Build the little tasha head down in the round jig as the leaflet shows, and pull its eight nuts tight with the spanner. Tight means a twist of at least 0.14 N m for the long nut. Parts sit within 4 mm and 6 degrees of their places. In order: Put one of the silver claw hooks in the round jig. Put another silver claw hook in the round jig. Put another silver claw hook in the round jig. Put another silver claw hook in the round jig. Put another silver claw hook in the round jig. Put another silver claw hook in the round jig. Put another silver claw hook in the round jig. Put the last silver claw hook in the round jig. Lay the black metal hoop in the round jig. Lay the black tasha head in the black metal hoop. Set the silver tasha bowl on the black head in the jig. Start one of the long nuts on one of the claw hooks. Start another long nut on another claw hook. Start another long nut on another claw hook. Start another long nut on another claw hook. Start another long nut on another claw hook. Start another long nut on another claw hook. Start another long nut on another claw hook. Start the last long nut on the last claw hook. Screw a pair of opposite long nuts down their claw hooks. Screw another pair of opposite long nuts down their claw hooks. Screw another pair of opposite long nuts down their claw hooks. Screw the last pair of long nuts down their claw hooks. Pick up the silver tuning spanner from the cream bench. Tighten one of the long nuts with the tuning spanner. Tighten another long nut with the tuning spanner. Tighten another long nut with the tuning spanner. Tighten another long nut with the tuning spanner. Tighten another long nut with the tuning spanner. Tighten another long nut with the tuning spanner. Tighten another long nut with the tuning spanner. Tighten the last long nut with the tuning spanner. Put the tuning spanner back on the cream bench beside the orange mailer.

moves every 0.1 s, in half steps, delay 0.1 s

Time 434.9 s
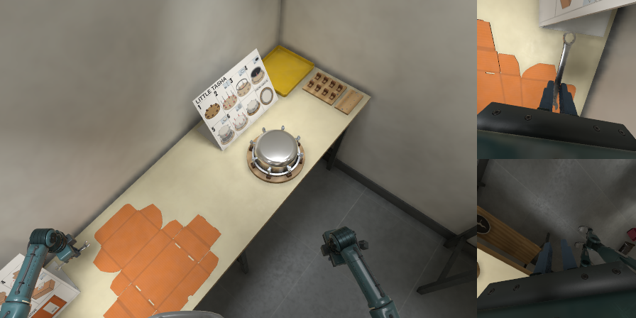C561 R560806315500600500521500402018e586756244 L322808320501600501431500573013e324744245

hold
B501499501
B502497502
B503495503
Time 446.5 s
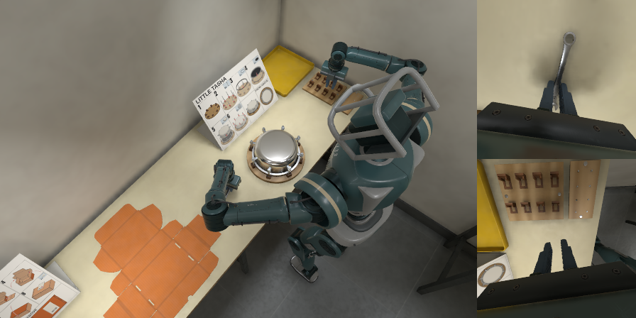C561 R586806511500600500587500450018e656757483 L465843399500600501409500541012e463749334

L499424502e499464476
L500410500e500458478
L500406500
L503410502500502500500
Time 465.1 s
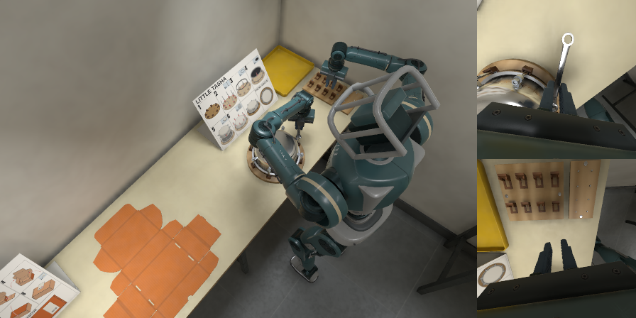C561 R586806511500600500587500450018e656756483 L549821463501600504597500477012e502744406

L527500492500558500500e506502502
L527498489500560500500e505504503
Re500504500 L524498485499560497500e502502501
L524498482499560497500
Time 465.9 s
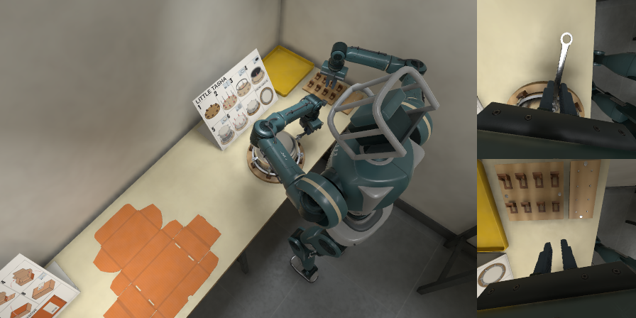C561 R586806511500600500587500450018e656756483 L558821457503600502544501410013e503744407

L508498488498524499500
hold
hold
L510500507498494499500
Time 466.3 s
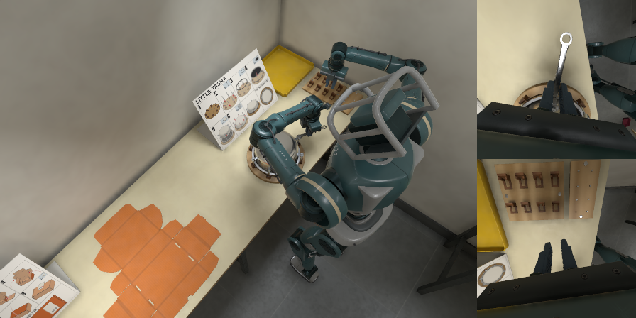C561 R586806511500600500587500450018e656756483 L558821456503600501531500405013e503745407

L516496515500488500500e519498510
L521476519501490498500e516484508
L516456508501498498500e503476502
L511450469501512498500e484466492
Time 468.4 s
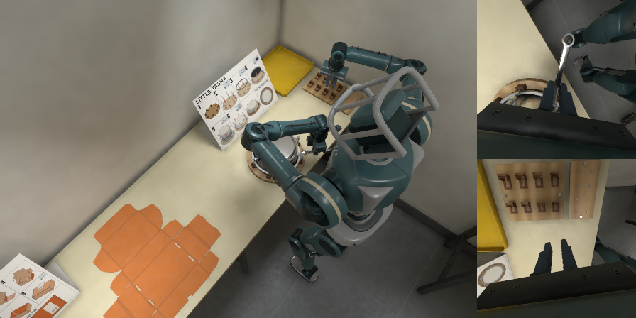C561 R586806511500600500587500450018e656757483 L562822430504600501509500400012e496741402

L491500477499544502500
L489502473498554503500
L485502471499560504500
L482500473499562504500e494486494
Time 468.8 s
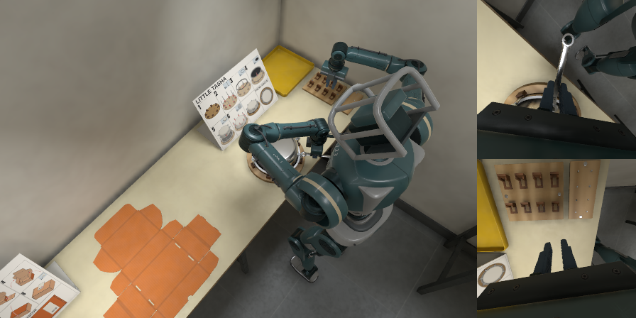C561 R586806511500600500587500450018e656757483 L562821425505600500475501403012e493741400

Re500498500 L480500475501562503500e491482492
L477500477501562503500
L473502480501562503500
L471502483501564506500
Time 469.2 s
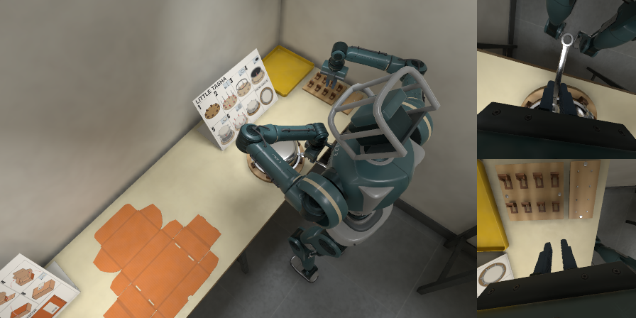C561 R586806511500600500587500450018e656756483 L559821419504600498434501425012e491738399

L468500486501564506500
L466500490502562504500
L467500492502562504500
L469500499502554504500
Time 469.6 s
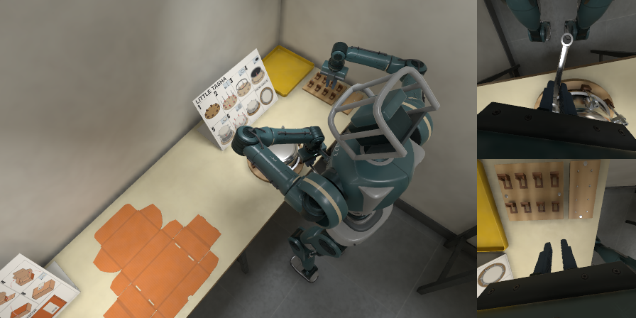C561 R586806511500600500587500450018e656756483 L554822415503600497407502463012e488736395

L474500502502544504500
L482500505502526504500
hold
hold
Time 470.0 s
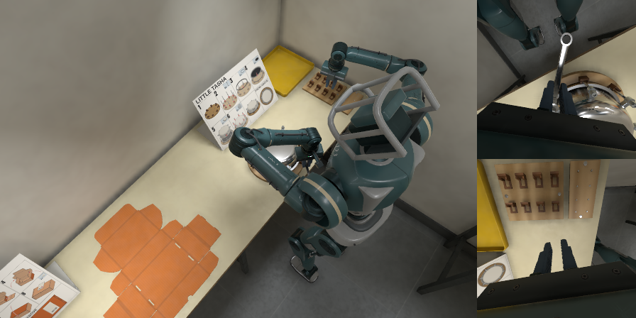C561 R586806511500600500587500450018e656756483 L551822414502600497401501487013e486735393

L503500499502494501500e508494506
L511500491502484501500
L522498478498468499500
L528496473495452497500
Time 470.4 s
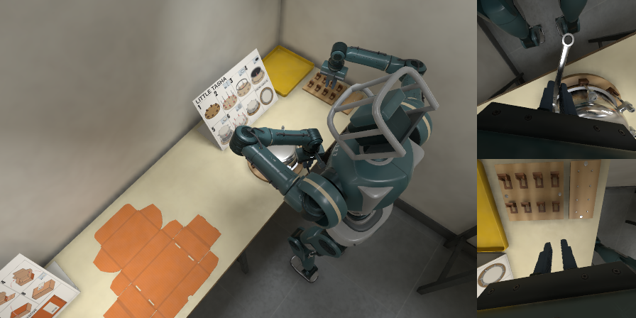C561 R586806511500600500587500450018e656757483 L552822412501600497402501478012e487734394

L528494475494440494500
L525494483494432494500
L518494491493428493500
L508494498494426491500
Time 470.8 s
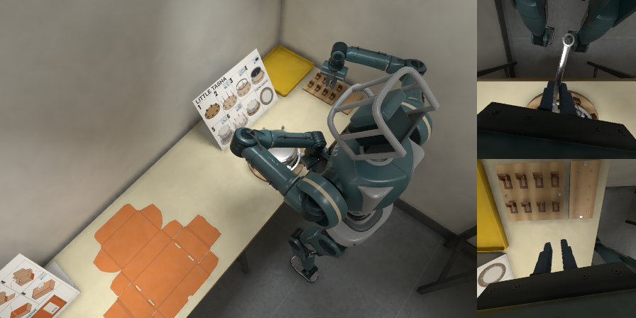C561 R586806511500600500587500450018e656757483 L558820408507600495424502436012e486737394

L496496507497428491500e478510476
L486496514499428490500e469508467
L476494522499428490500e464510460
L469494525501430491500e465508458
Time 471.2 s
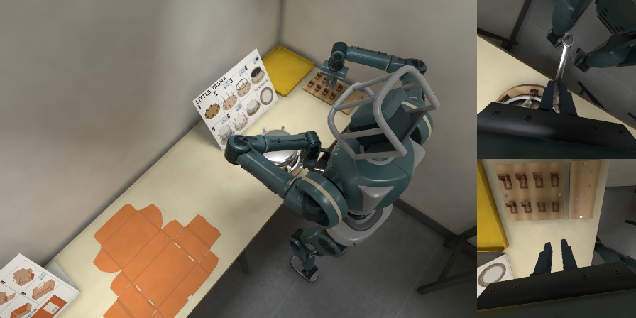C561 R586806511500600500587500450018e656756483 L557819410516599499469504405012e481740389

L468496522502442494500e474502463
L475496517501456496500
L487498508499478497500
L496500502500494500500
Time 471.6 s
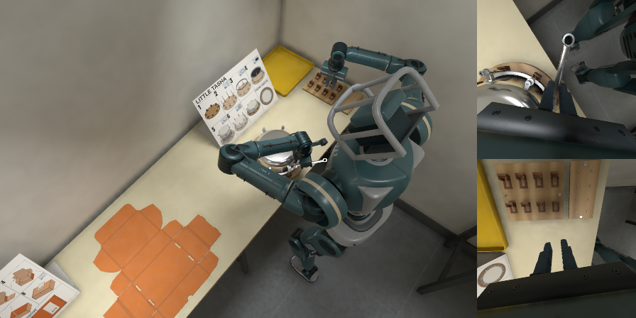C561 R586806511500600500587500450018e656757483 L551818414520598507509505401012e475741381

hold
hold
L490502493500504500500
L482504488500508500500
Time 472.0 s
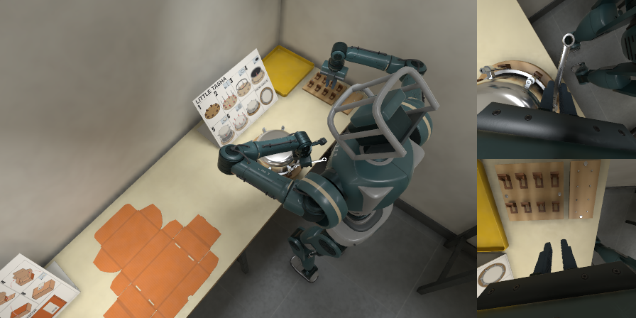C561 R586806511500600500587500450018e656757483 L551818414519598507509506401012e475741380

L481504485501512498500
L484502485500518500500
L491502482500534500500
L489502473501552503500
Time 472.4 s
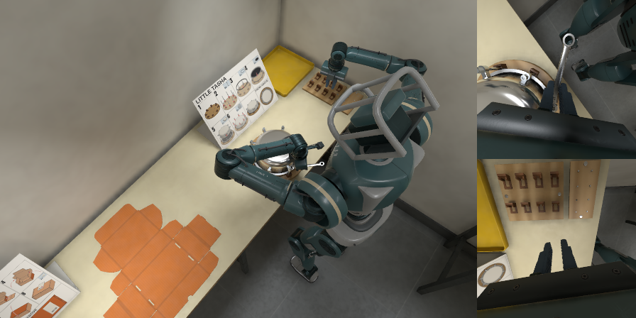C561 R586806511500600500587500450018e656757483 L548819411522597505497506400012e472741376

L487502470499562504500
L484502470499564504500
L480502472499564504500
L478502476498564503500
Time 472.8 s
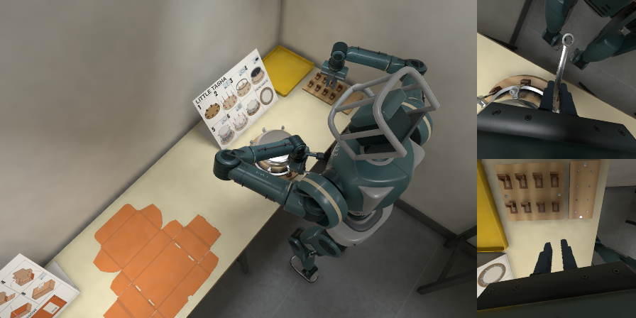C561 R586806511500600500587500450018e656757483 L546819405522598496453507412012e471740374

L474500478498566503500e500484500
L472502481501566503500e502480501
L469502485502566504500e502484501
L467502488502564504500
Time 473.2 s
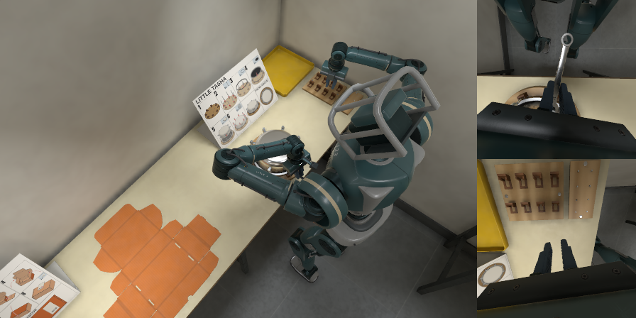C561 R586806511500600500587500450018e656756483 L542819400517598486417507445012e471737374

L471500493501556503500
L475500498501546503500
L483500501501528503500
hold
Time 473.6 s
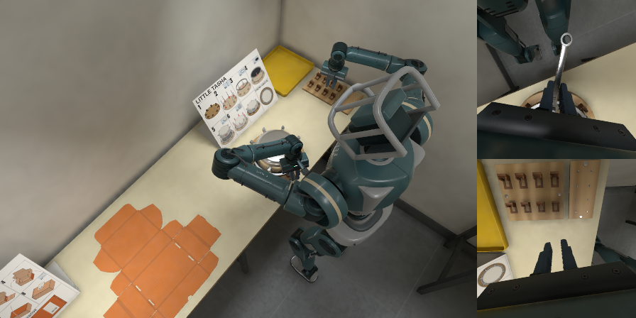C561 R586806511500600500587500450018e656756483 L537819397511598481403507478012e471735374

L494502506503504502500
hold
hold
L503498499502494501500
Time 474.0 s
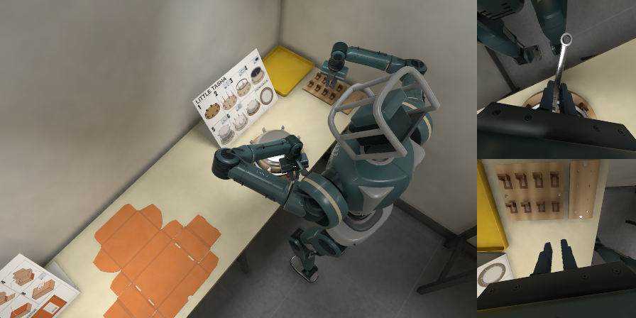C561 R586806511500600500587500450018e656756483 L537819397510598481402506480013e471735374

L510494492502486501500
L513478487
L507460486502496501500
L481456490505494503500
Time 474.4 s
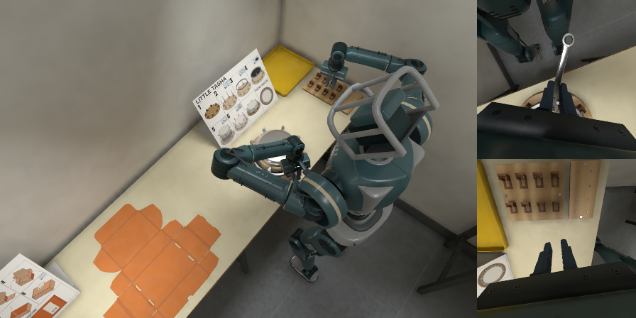C561 R586806511500600500587500450018e656756483 L539816395511598483404506474012e471734373

L449462493510488507500
L423484493514484512500e474474416
L415508491517484514500e477490411
L438534495512488510500e484512444
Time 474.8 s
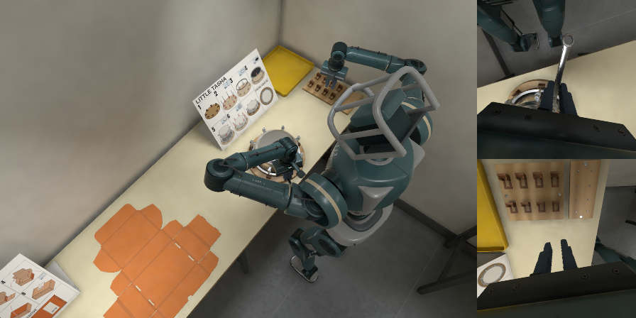C561 R586806511500600500587500450018e656756483 L526810393506600493406503465012e467728360

L469552496506494506500
L487550498502498504500
L496538499
L500520500
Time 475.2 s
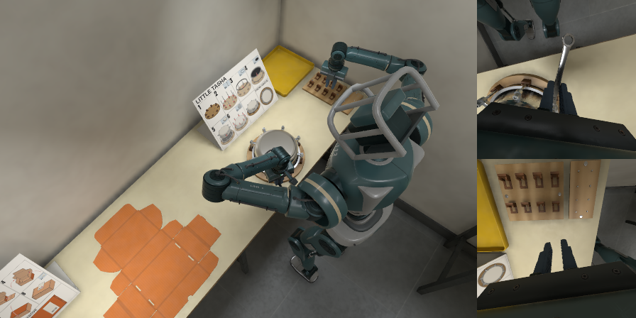C561 R586806511500600500587500450018e656757483 L520820393502600498408501461012e464733352

L500506500
hold
hold
L498500511502494501500
L496498521503490502500
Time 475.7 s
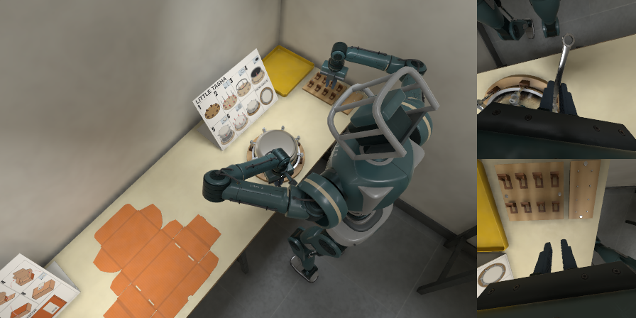C561 R586806511500600500587500450018e656757483 L520822393502600498408501461012e464734353

L491498521
L486500517500500500500
L481500511502514501500
L480500501500532500500
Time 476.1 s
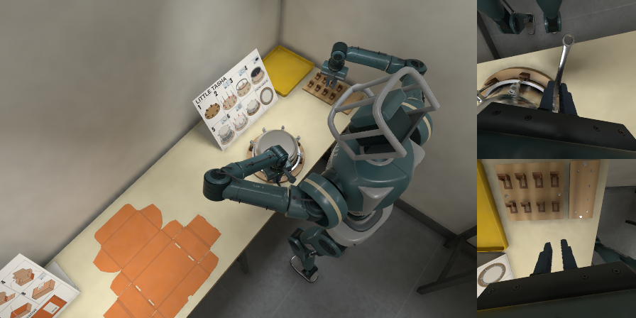C561 R586806511500600500587500450018e656757483 L517821397501600499409500459012e465734354

L478500497499546502500
L473500497499554502500
L472500498500558500500e496506473
L471500500502560501500e495510471
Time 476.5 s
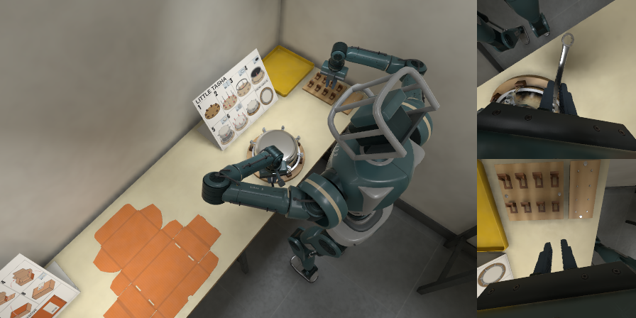C561 R586806511500600500587500450018e656757483 L512821396500600498400500494012e464733351

L471500505502560501500e499500483
L472500506502556501500
L477500509502548501500
L482500509499540502500
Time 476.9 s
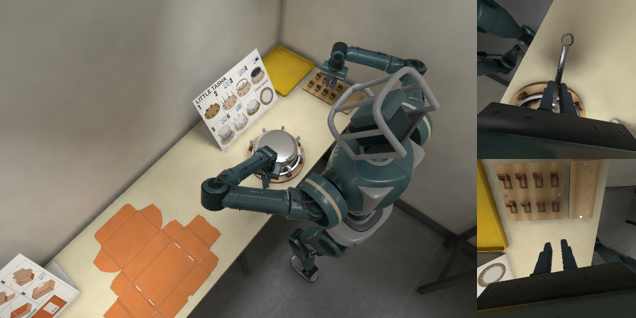C561 R586806511500600500587500450018e656757483 L507822397500600499407500536012e463733346

L488500507499522502500
L495500504502508501500
hold
L499500502
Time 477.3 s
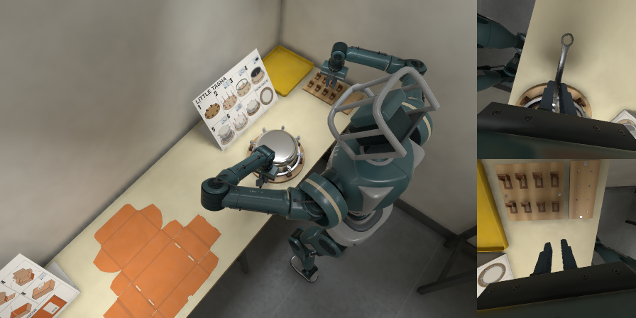C561 R586806511500600500587500450018e656757483 L505822398500600499413500549012e463733345

L500500500502498501500
L501500491502492501500
L502496482500486500500
L502480475497488501500
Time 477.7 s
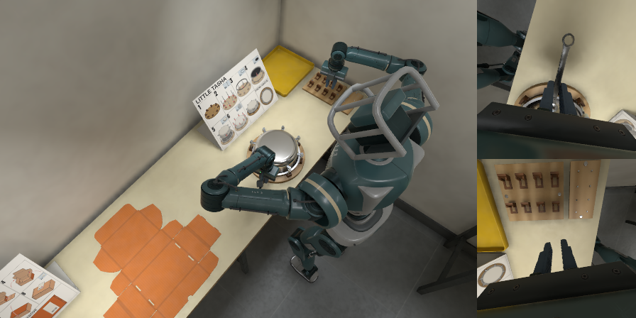C561 R586806511500600500587500450018e656757483 L505821397499600500411499546012e463733345

L502460479500490500500
L500452478500470500500
L499456476498444499500e503482459
L499472473500420500500e504490462
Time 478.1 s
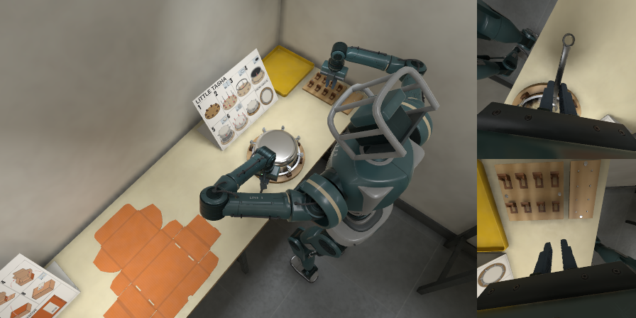C561 R586806511500600500587500450018e656757483 L505813392499600499404500528012e463730337

L499490476500404500500e502504468
L498500482500398500500e500510474
L495502489500398500500e500508481
L491500496500398500500e502506487
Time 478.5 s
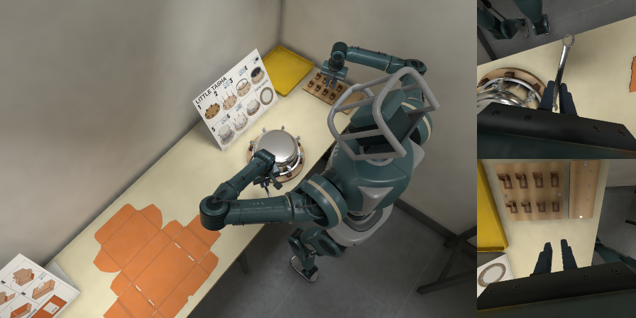C561 R586806511500600500587500450018e656757483 L505811387500600499410500457012e464730330

L485500504500396500500e499504487
L477500509500398500500e501508491
L470500513500396500500e499504487
L461500515500396500500e501504488
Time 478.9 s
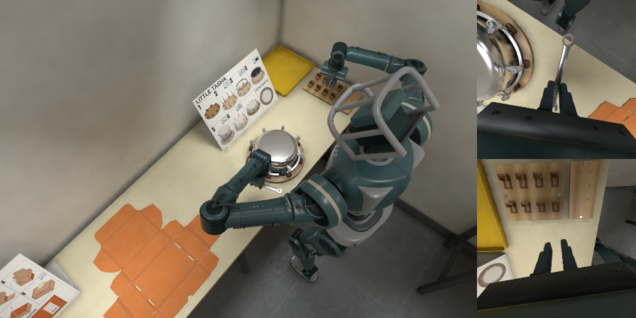C561 R586806511500600500587500450018e656757483 L500811388501600500467500406012e464731327

L451500516500396500500e502504489
L442500515500398500500e503504485
L433500514502396501500e503504485
L426500506499396502500e502506482
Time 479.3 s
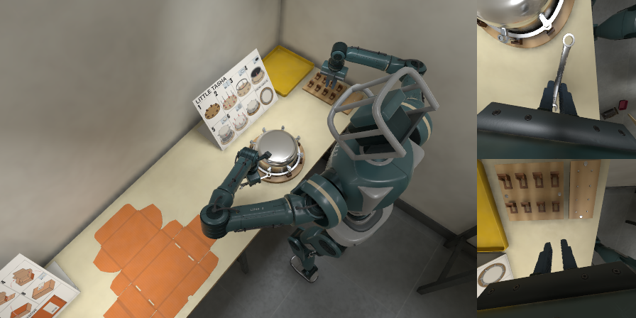C561 R586806511500600500587500450018e656757483 L489811392501600501545500411012e465732324

L419500499500396500500e504506479
L413500493500396500500e505506477
L411500486499398502500e505508474
L408500475499398502500e507504471
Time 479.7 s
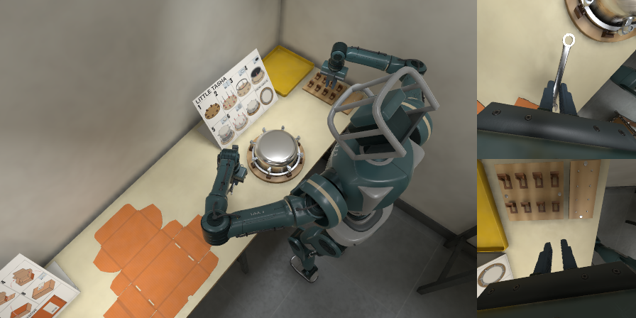C561 R586806511500600500587500450018e656757483 L471811391501600501595500470012e465734319

L408500465499398502500
L411500458500396500500
L413500450500396500500
L419500442499398502500
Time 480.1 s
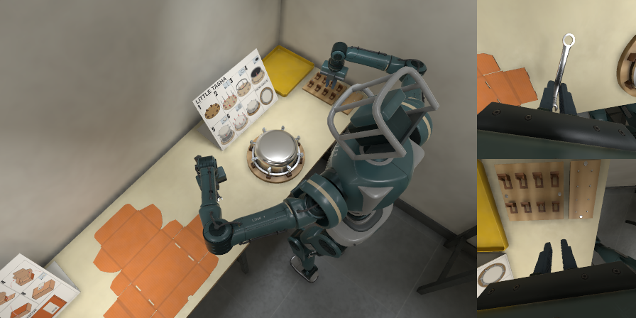C561 R586806511500600500587500450018e656757483 L450811383500600501588499547012e467736313

L425500436499398502500e513504470
L431500430499396502500
L439498429499398502500
L449500425500398500500
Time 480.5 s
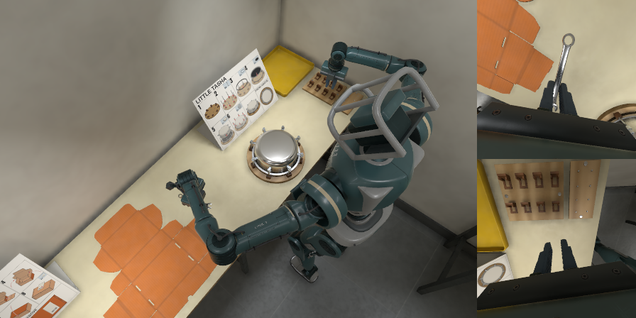C561 R586806511500600500587500450018e656757483 L434811368500600500528500596012e470737306

L459500425500398500500
L468500426499396502500
L474500430499396502500
L483500436500396500500
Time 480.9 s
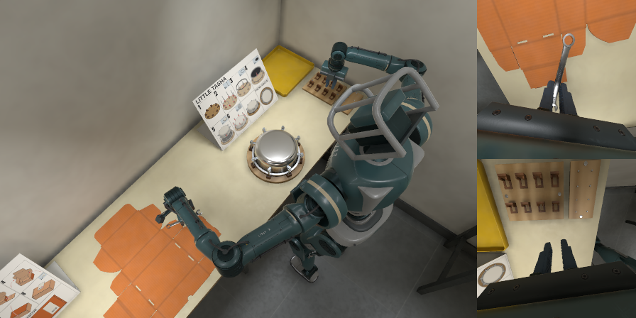C561 R586806511500600500587500450018e656757483 L425811352500600500451500587012e474741298

L489500440500398500500
L493500452499406502500
L498500463499414502500
L500500474500428500500
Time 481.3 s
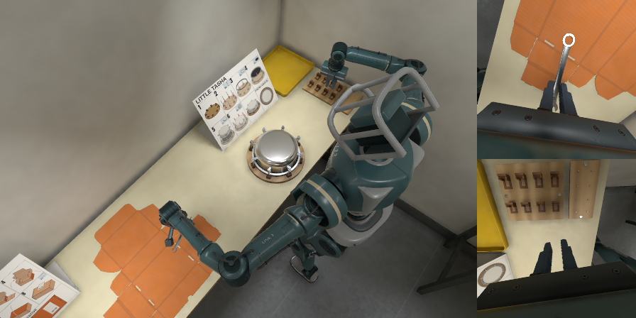C561 R586806511500600500587500450018e656757483 L423811340499600500405499531012e479743291

L500500481500444500500
L499500490498468499500
hold
hold
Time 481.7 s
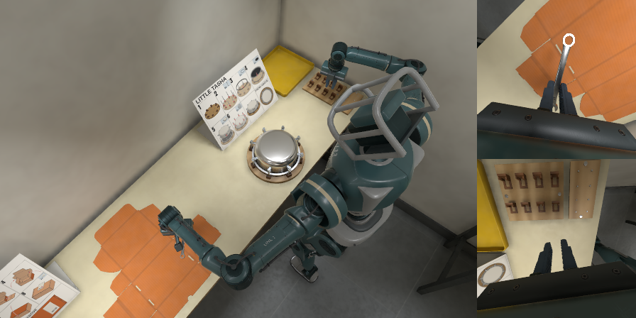C561 R586806511500600500587500450018e656757483 L423811337500600500400500496012e480744289

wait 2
B499501499
B498503498
B497505497
L500500500 B496507496
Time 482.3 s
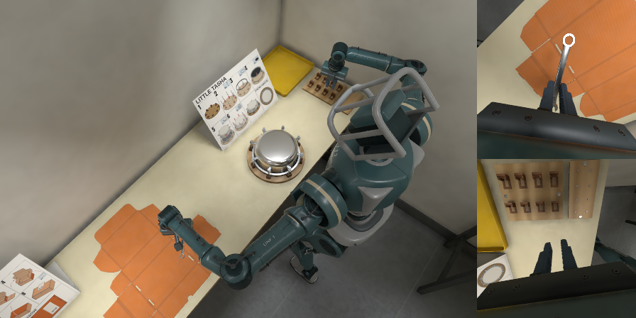C561 R586806510500600500587500450018e656757482 L423811337500600500400500497012e480744289

B495509494
B494511492
B492512491
B491514490
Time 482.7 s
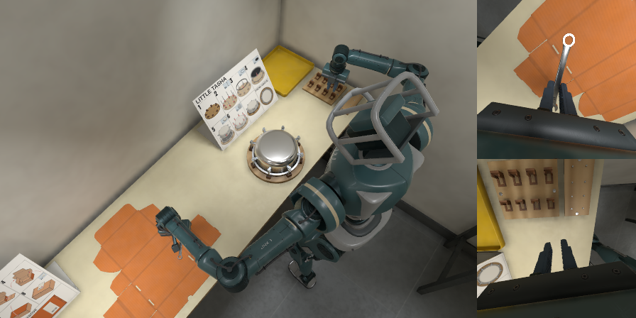C561 R587806506500600500586500449018e657757477 L421811336500600500400500499012e477744287

B490516489
B489519488
B488520487
B487521486
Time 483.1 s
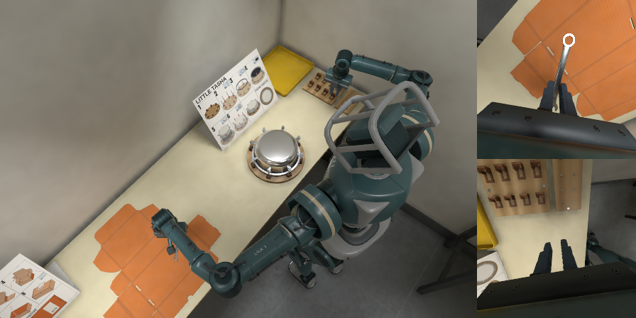C561 R589806499500600500584500446018e658757467 L417811334500600500400500502012e472744283

B486523484
B485525483
B484527482
B483528481
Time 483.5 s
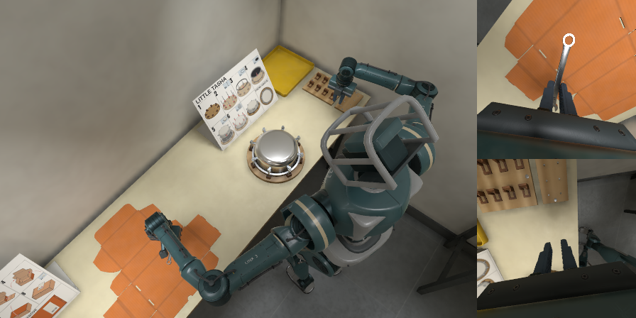C561 R592806487500600500581500442018e659757452 L412811331500600500400500507012e464744278

B482530480
B481531480
B481532479
B480533478
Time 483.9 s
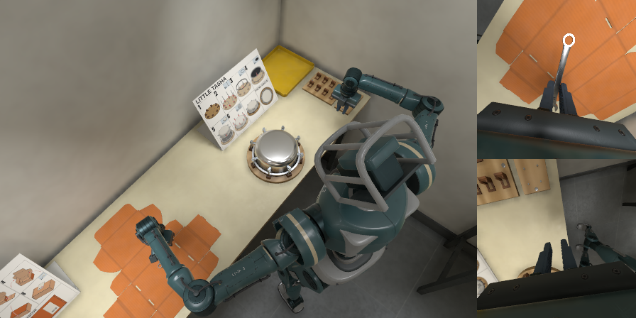C561 R594806473500600500578500437018e658757434 L405811327500600500401500513012e454744271

B480535477
B479536476
B478536475
B478537475
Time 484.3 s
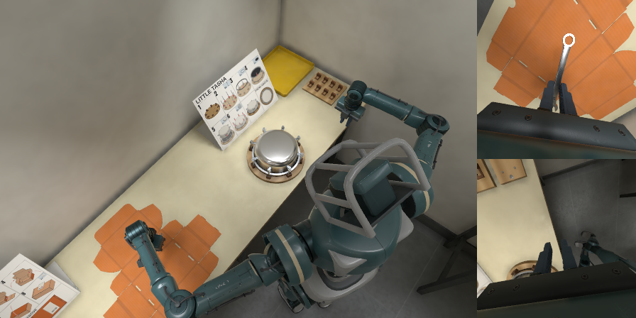C561 R595806456500600500573500432018e657757412 L396811324500600500402500520012e441744265

B478538475
B477539474
B477539474
B477539474
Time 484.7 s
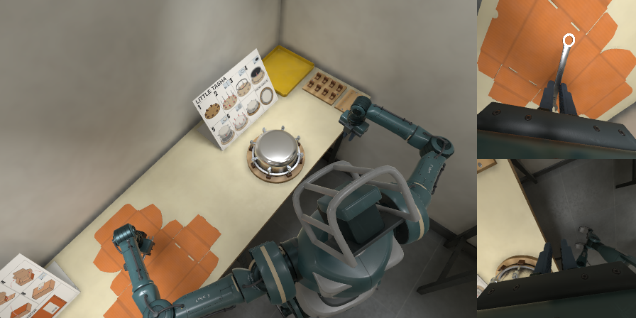C561 R595806437500600500567500426018e654757388 L387811321500600500404500528012e427744258

B476540473
B476541473
B476540473
B476540473
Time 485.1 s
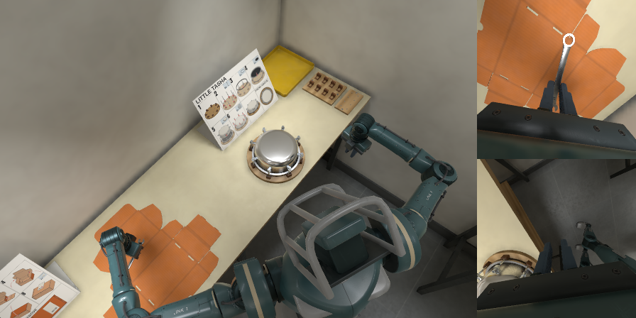C561 R594806417500600500561500421018e648757364 L377811319500600500407500536012e411744253

B476540473
B476541473
B477540473
B477540473
